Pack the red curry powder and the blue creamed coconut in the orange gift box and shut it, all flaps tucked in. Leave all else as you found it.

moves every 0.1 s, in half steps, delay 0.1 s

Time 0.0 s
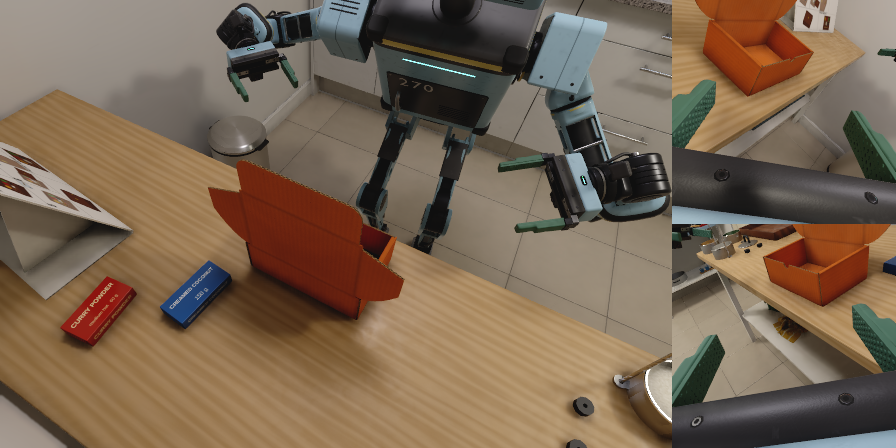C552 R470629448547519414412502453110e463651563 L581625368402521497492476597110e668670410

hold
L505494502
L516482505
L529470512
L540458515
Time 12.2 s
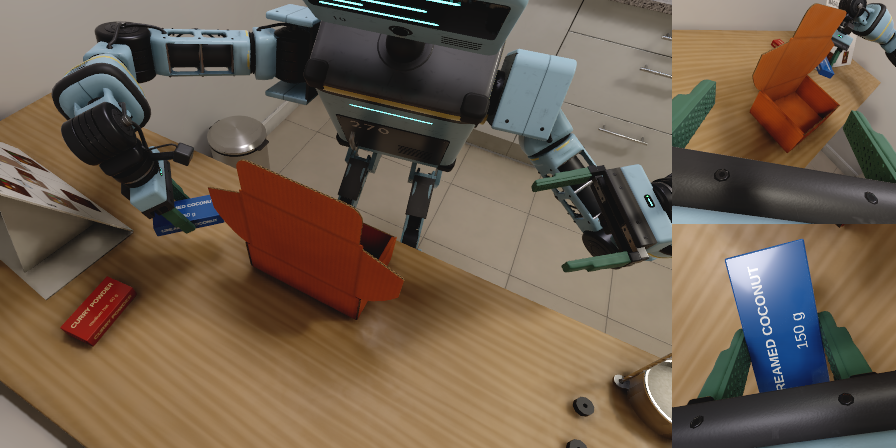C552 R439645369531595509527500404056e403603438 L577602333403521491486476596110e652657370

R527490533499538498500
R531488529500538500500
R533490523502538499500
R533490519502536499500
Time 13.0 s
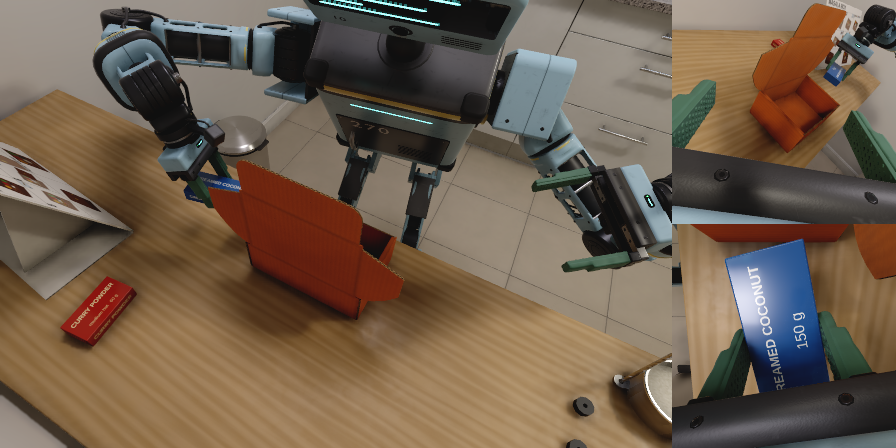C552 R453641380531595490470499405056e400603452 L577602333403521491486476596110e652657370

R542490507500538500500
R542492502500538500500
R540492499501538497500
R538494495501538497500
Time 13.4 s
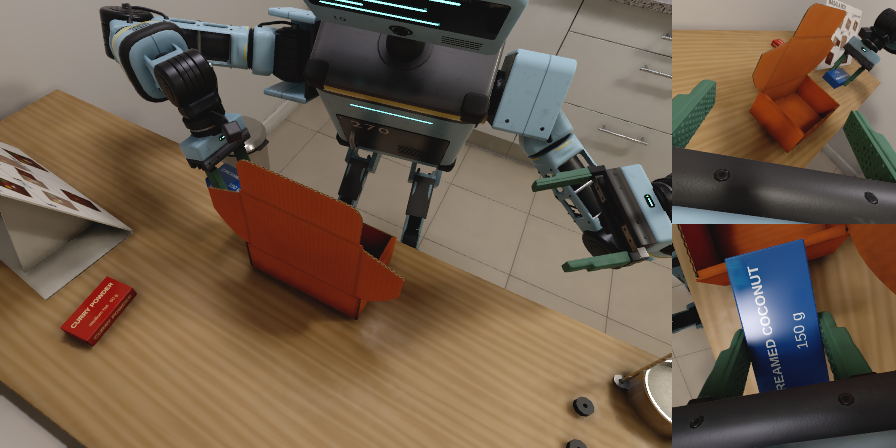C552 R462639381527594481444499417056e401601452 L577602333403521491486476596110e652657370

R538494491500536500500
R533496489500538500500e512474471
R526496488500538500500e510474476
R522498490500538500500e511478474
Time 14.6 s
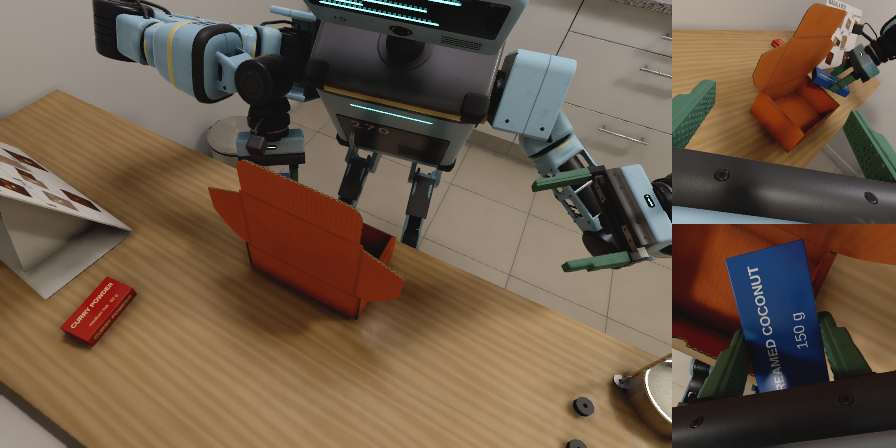C552 R480638371503594467401499490056e410587429 L577602333403521491486476596110e652657370

R521502480497538499500
R521500480500538500500
R522500481500536500500
R522500481500536500500
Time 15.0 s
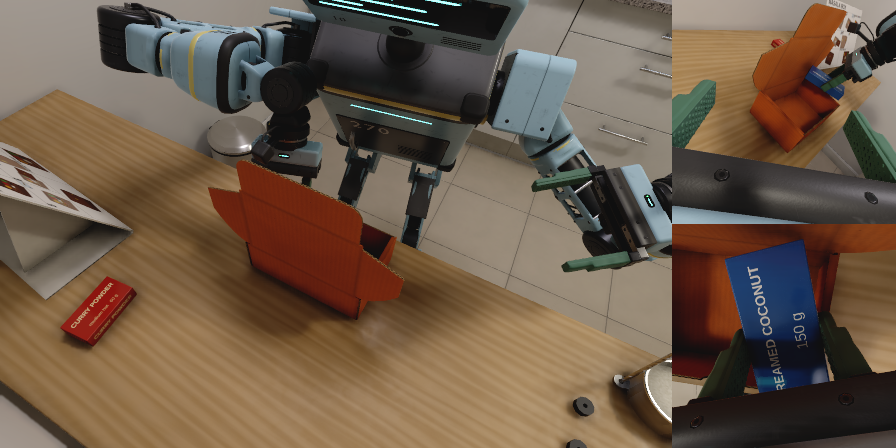C552 R484638367493594467402500519056e417586419 L577602333403521491486476596110e652657370

R521500480499536498500
R520500482499534498500
R517500486500528500500
R510500493500516500500
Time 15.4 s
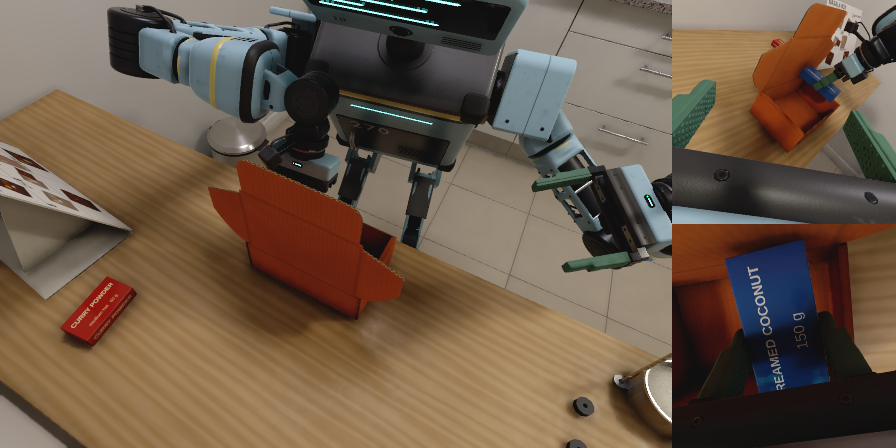C552 R489639363485594470410500544056e425583410 L577602333403521491486476596110e652657370

R504500498500506500500
hold
hold
R500512500e500500500
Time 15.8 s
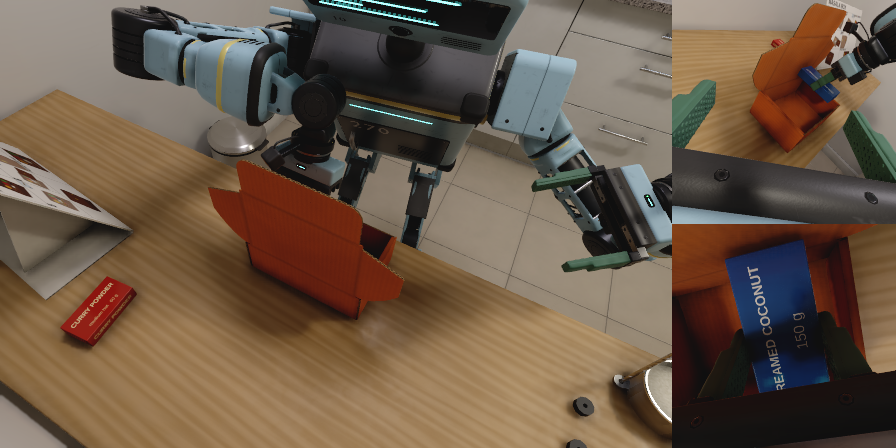C552 R490639362483594471413500549056e427582408 L577602333403521491486476596110e652657370

R500528500500498500500e498508496
R499546498e497522490
R497560495e498528488
R497568495
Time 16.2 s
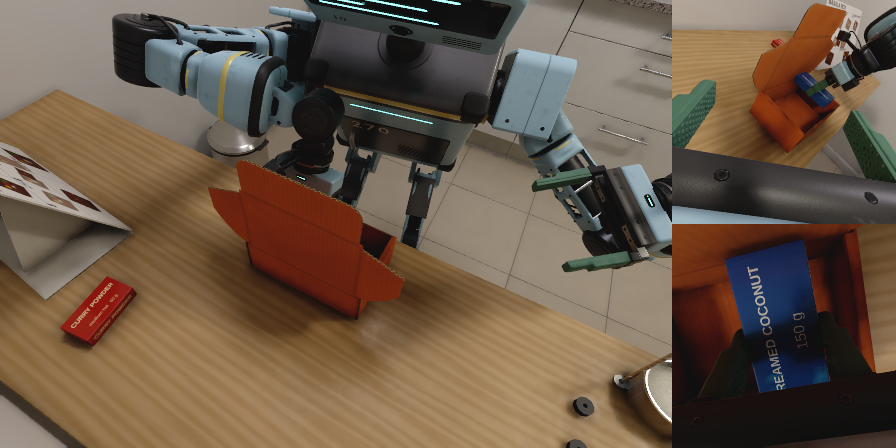C552 R490647362484594471412500548056e427585407 L577602333403521491486476596110e652657370

R498564496
R499554498
R499542498
R500534500
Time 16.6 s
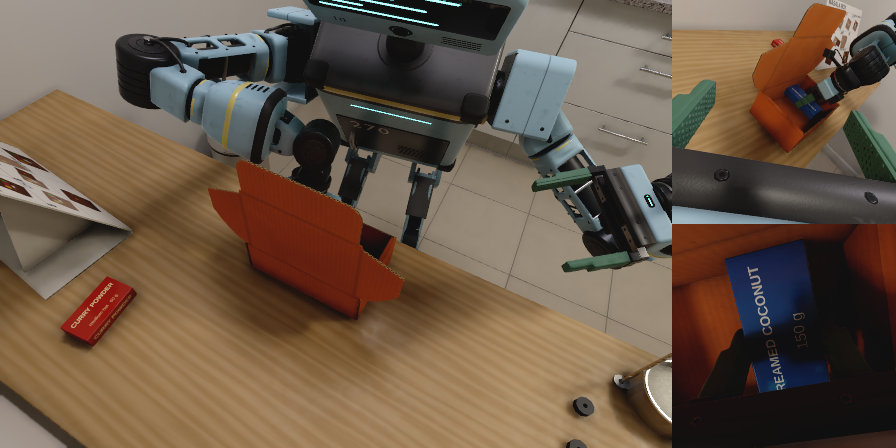C552 R489660361484594471412500548056e427592404 L577602333403521491486476596110e652657370

R500528500500500500510
R500514500
hold
R500500500
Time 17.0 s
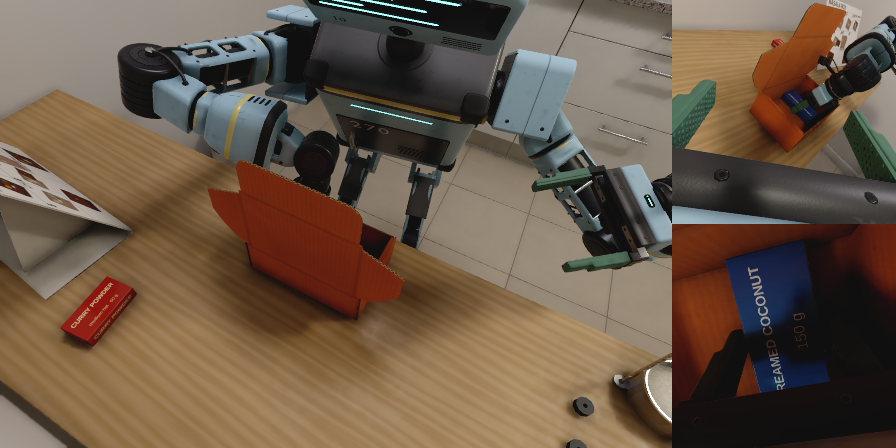C552 R489665361484594471412500548066e427596403 L577602333403521491486476596110e652657370

hold
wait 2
R501484502e500484504
R501464502
R502444504
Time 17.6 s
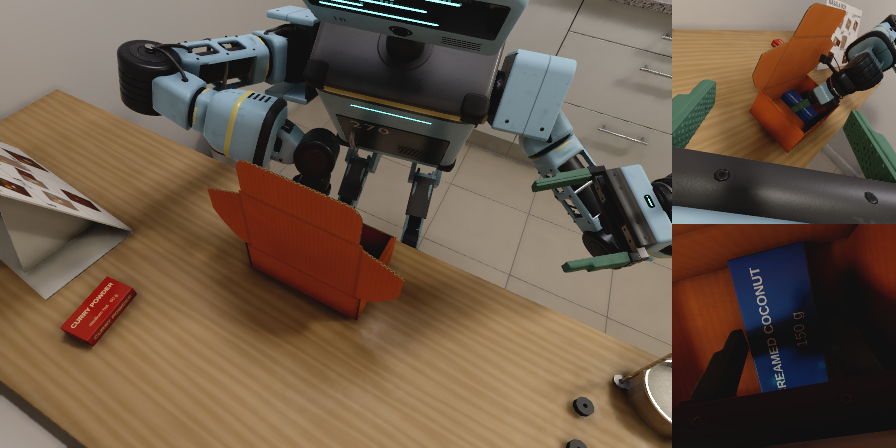C552 R489662361484594470412500548066e427594403 L577602333403521491486476596110e652657370

R500428504
R494412510
R482410517500500500503e485452540
R452436533
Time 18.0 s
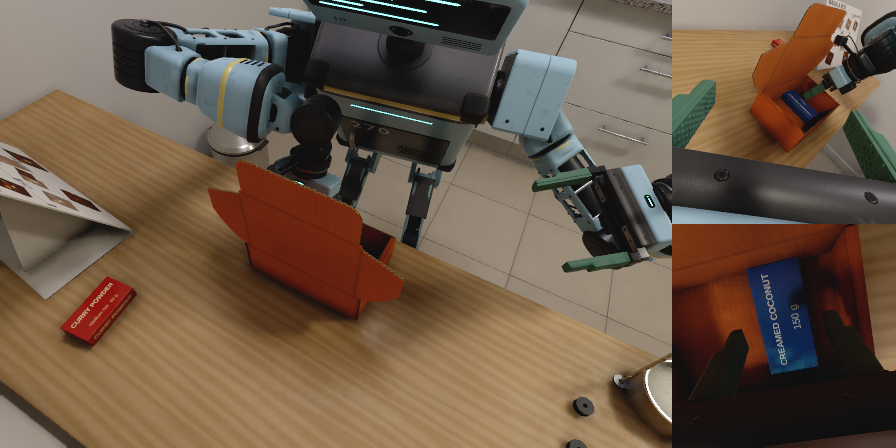C552 R488645363484594470412500548066e426587407 L577602333403521491486476596110e652657370

R423470546500498500500
R405486547
R401490540500498500504e430542594
R399492527501496502500e440550591
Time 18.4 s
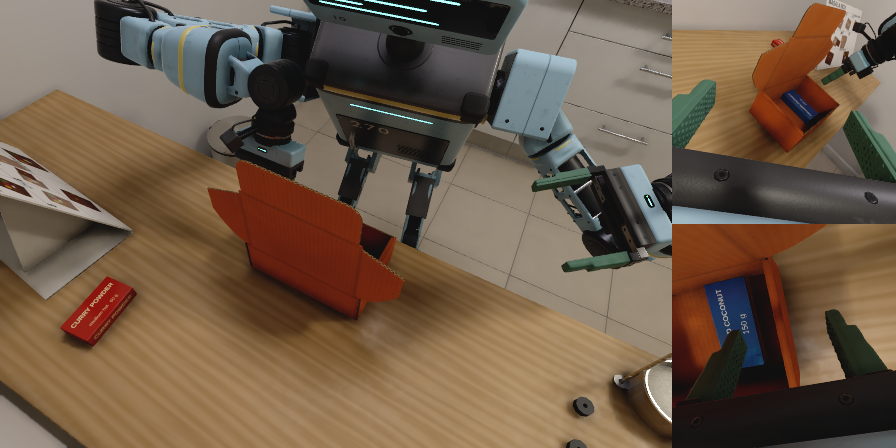C552 R471638372485594470412501547072e414586424 L577602333403521491486476596110e652657370

R394496518e452546592
R394496509501498502500e463538588
R394496500500498500504e475532580
R399498482498498501500
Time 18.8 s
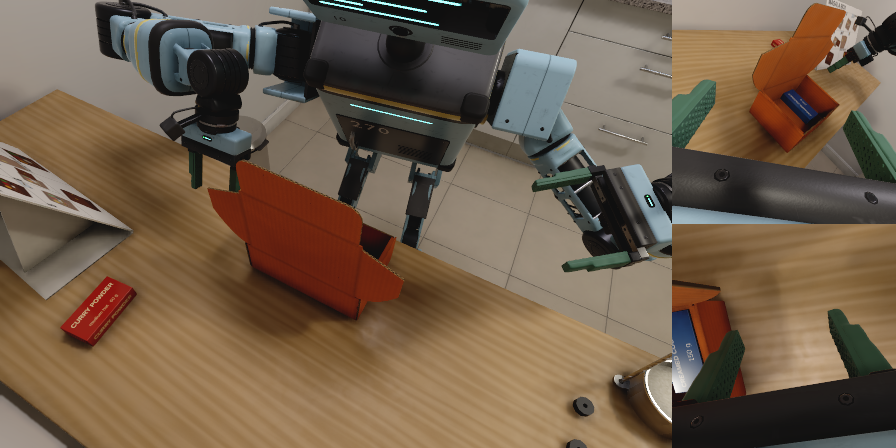C552 R448637375485594470411500545076e403596444 L577602333403521491486476596110e652657370

R402502462498498501503
R413506440501496502500
R424508427
R430510417498498501500e508496460
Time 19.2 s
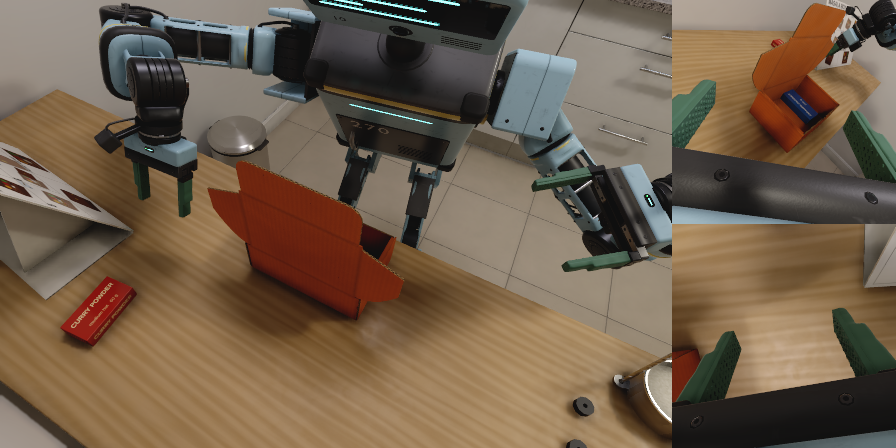C552 R427637366486594469409500542080e401601451 L577602333403521491486476596110e652657370

R437510413496498502504
R441510411496498502500
R441512411498498501500
R447510417498498501500
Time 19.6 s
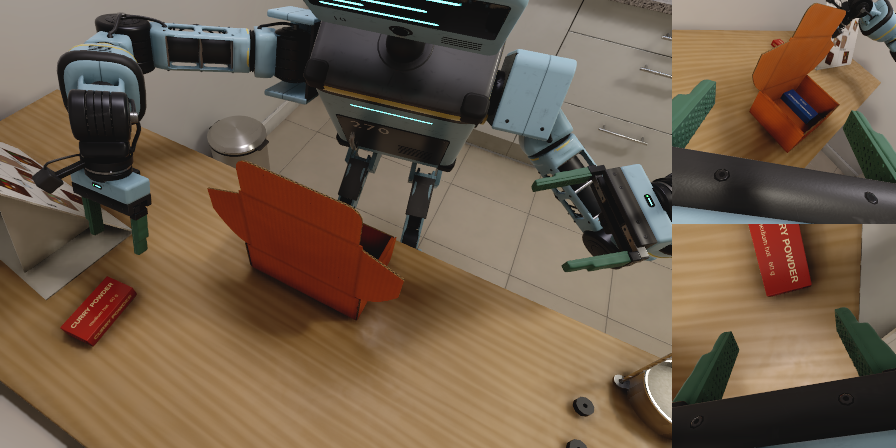C552 R413640347486594468409500541084e403600441 L577602333403521491486476596110e652657370

R455508429498498501500
R465506444498498501500
R477504458498498501503
R489500476
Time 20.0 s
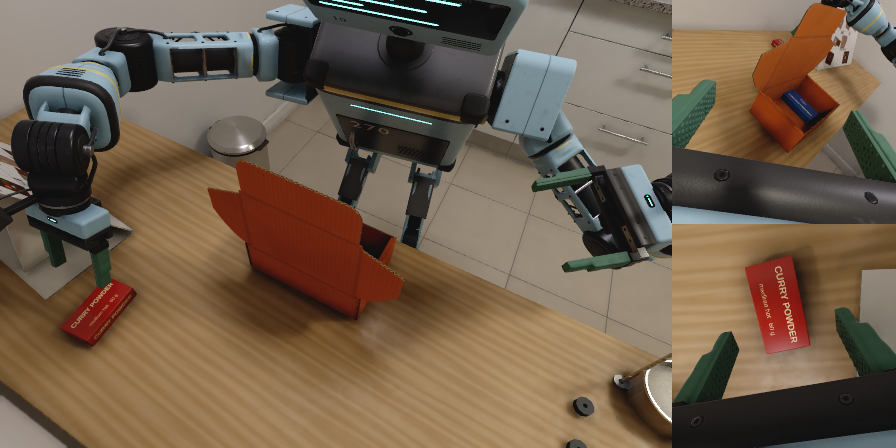C552 R403642334486594468408500540084e407601429 L577602333403521491486476596110e652657370

hold
R501500497
hold
hold
hold
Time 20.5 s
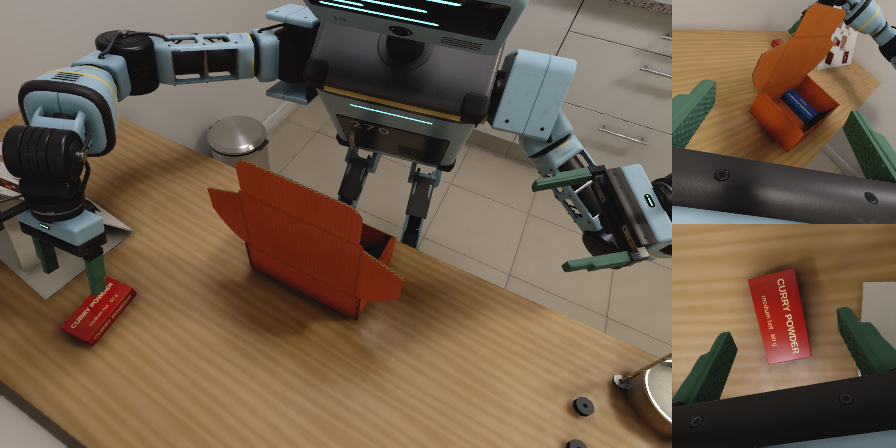C552 R402642331486594468408500539087e408601426 L577602333403521491486476596110e652657370

R504512503
R506528503e496506509
R507546505e494510510
R510554506
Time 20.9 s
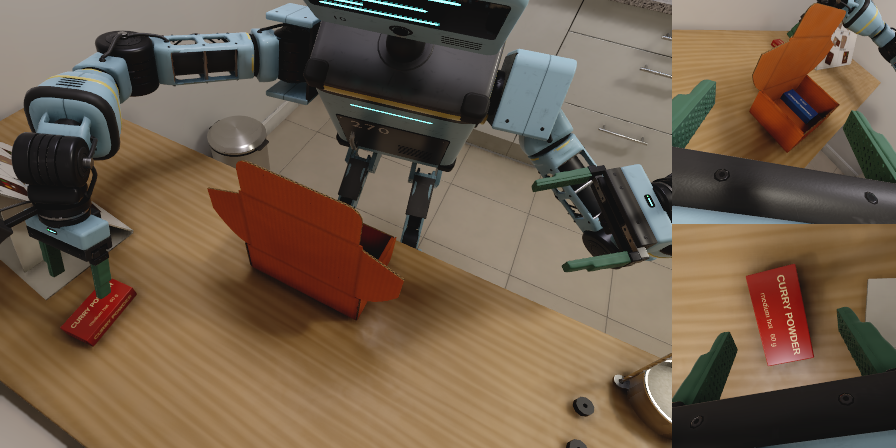C552 R403646332486593467408500539087e408602427 L577602333403521491486476596110e652657370

R508554502500498500500
R504550498
R501548493
R496544488
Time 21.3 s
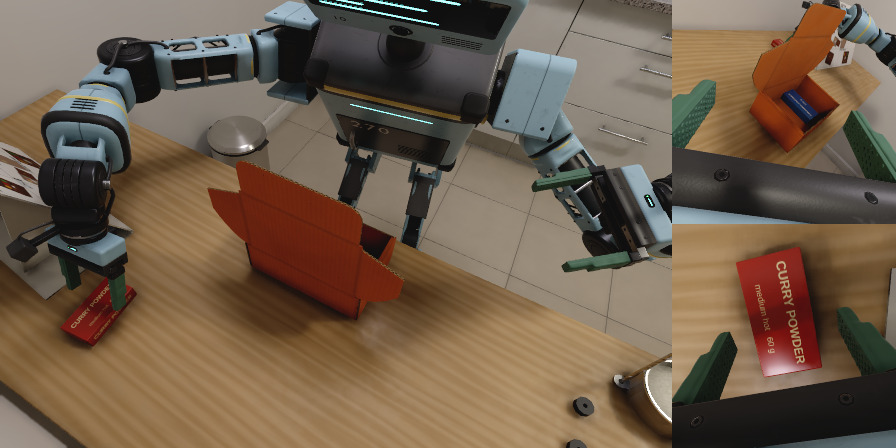C552 R404658332486593467408500539087e407606428 L577602333403521491486476596110e652657370

R495536487
R494530489
R497516495
R499504498
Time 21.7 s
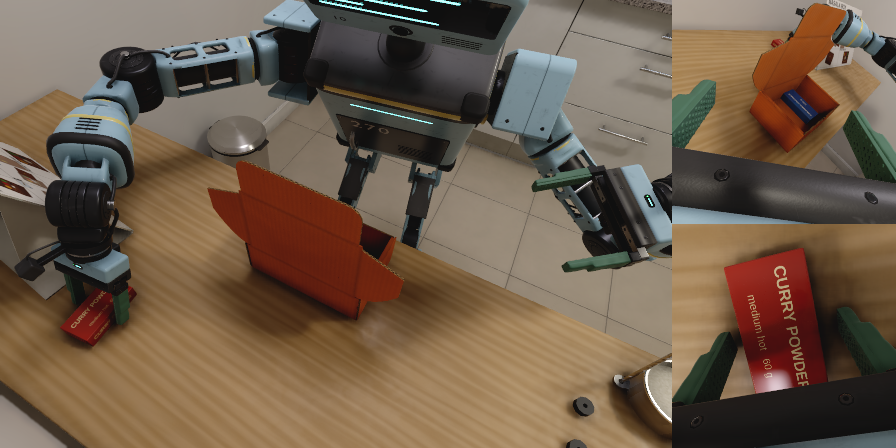C552 R403666330486594467408500539087e408610425 L577602333403521491486476596110e652657370

hold
R500500500500500500460
R500500500500500500460
R500500500500500500460
R500500500500500500460
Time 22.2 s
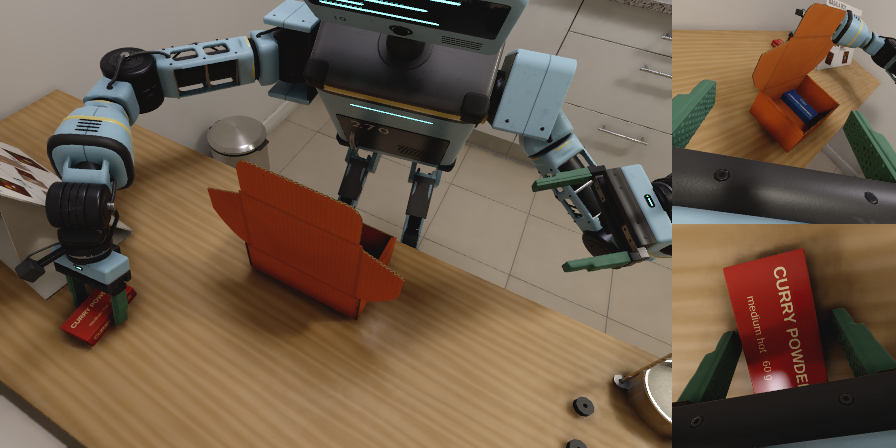C552 R403666330486593467408500539071e408610425 L577602333403521491486476596110e652657370

R500500500500500500460
R500500500500500500490
R500500500500500500490
R500500500500500500490
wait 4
R500486500
R500468500
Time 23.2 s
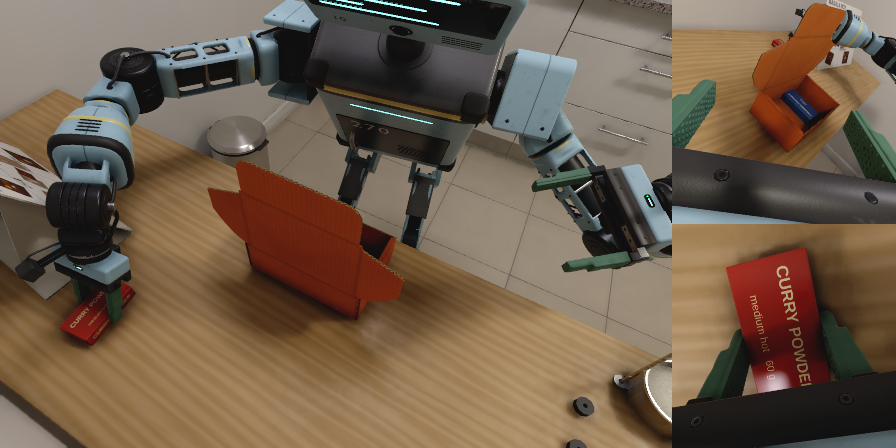C552 R403666330486593467408500539057e408610425 L577602333403521491486476596110e652657370

R501448502
R503434501
R512422496e506464494
R525414491e514458483
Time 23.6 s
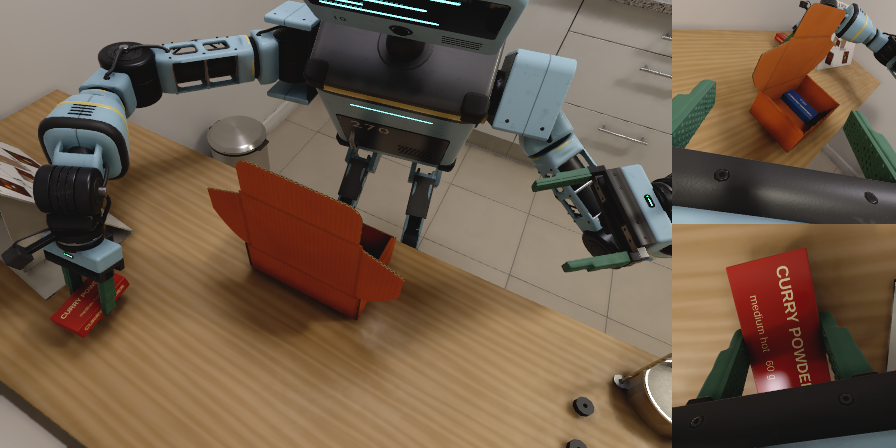C552 R403655330486593467408500539057e408606425 L577602333403521491486476596110e652657370

R541414487e518460479
R552422483e522462477
R552434483
R546448484
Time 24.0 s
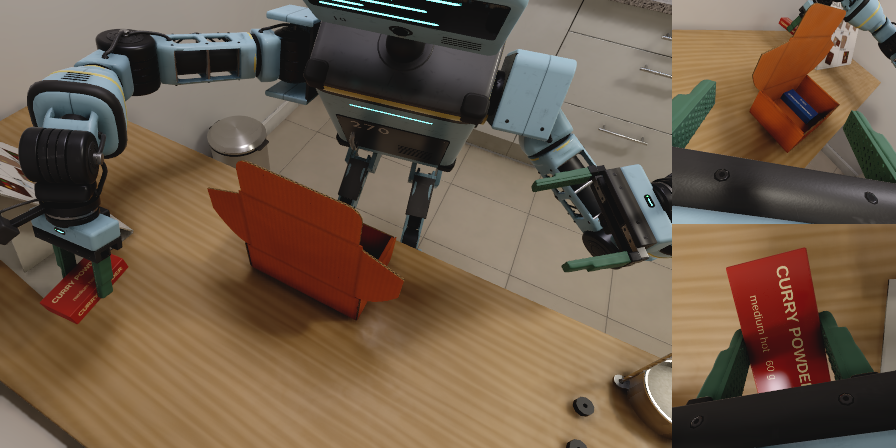C552 R412637327486593467408500539057e411598421 L577602333403521491486476596110e652657370

R536462487
R527472490
R513486495
hold
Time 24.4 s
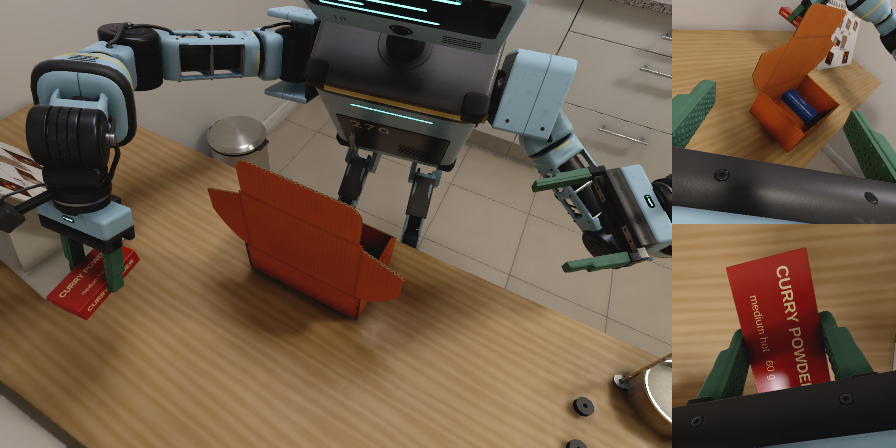C552 R420628324486593467408500539057e415593417 L577602333403521491486476596110e652657370

R498500501
hold
hold
hold
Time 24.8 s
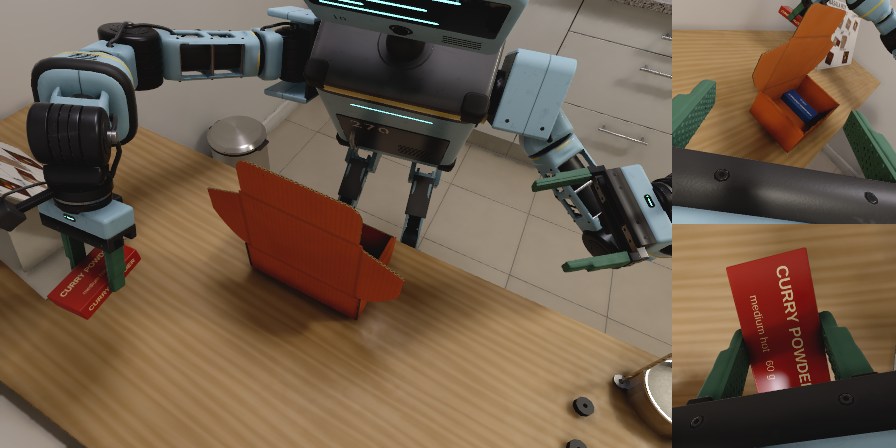C552 R420627324486593467408500539057e416593417 L577602333403521491486476596110e652657370

B496501497
B485505489
B470511477
B458516467
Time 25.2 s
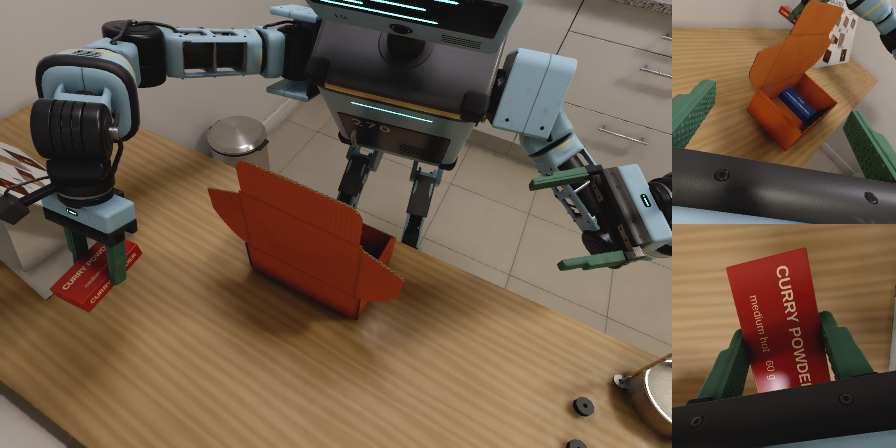C552 R419628333485594468409500542057e418593427 L576602337402521495489476596110e653657372

B451518463
B451518463
B457516467
B469512475
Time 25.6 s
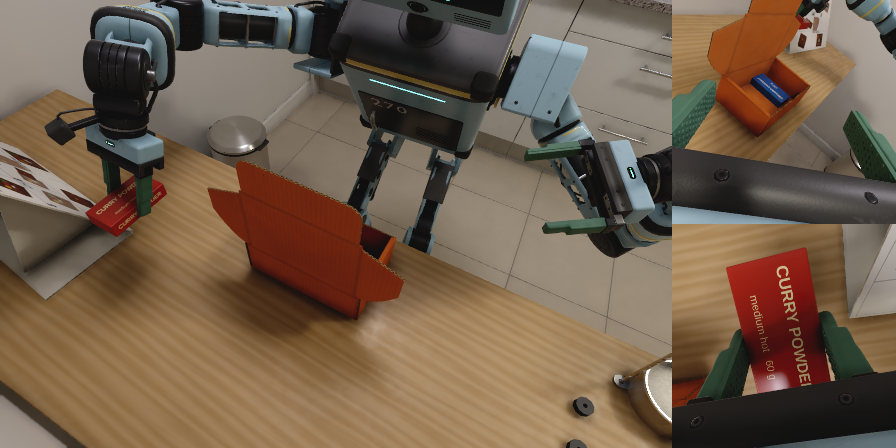C552 R421627363482593469414500551057e427593451 L577601351402521504499477597110e656657376

B484506487
hold
hold
hold
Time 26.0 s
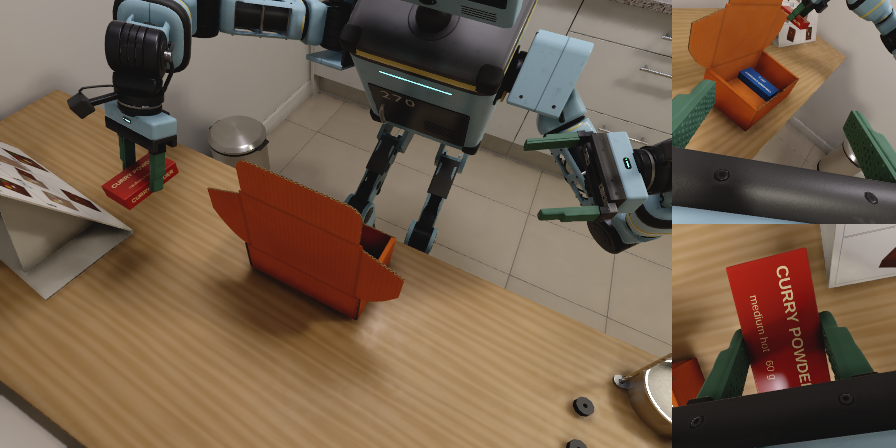C552 R421627372481593470416500554057e433593465 L577602355403521507502476597110e658657379

hold
hold
hold
R503500501
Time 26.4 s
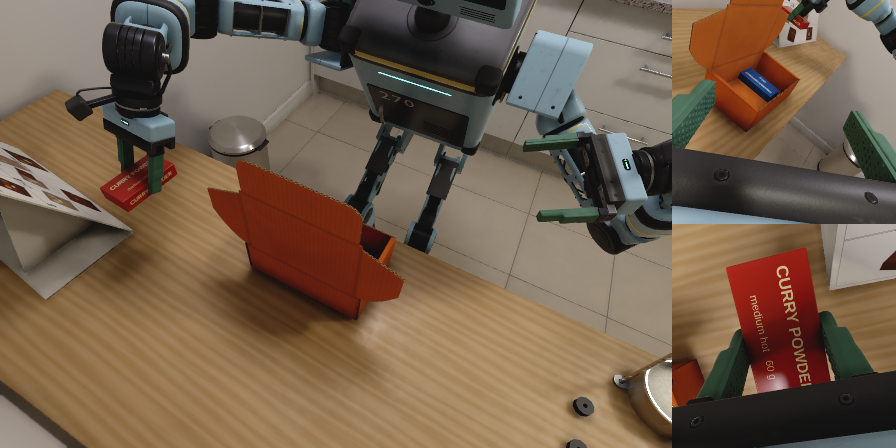C552 R421627372481593470415500553057e432593464 L577602355403521507502476597110e657657378

R513502507
R525506514500498500500
R542512523500496500500
R556516529500496500500
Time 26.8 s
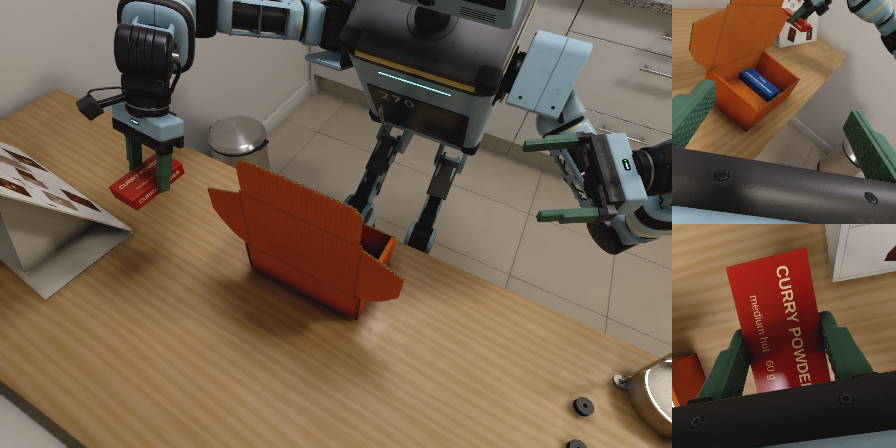C552 R427629375481593470415500552057e431593467 L577602355403521507502476597110e657657378

R571518535501494497500
R583518537501492497500
R591520535502492499500
R597518528502494499500
